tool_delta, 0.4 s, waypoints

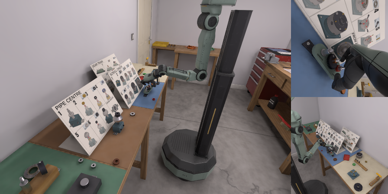R 50 611 1298, 11 87 48, -95 -5 31, 31, tips 21 21 130, 21 91 132, 7 52 91, -13 48 80. Base. Camera 654, 2 49 87, 100 -3 0

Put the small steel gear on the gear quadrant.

R514502446501499499501t500500500i499500500m500501499r500500499 B500500500
